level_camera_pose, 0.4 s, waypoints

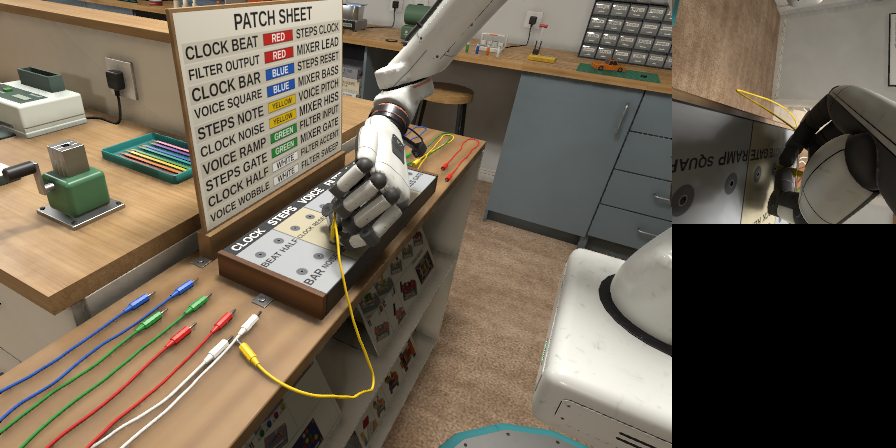R 15 371 581, -66 71 -24, 35 0 -94, 0, tips 24 55 155, 26 80 157, 9 64 89, -15 61 79, -32 59 72. Base. Camera 421, 3 51 86, 100 -6 0
R504593395434571476535500406000t500500500i500500500m500500500r500500500l500500500 B500500500

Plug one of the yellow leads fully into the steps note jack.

R504593395433571475535500406003t500493500i500506499m500500502r500500501l501500500
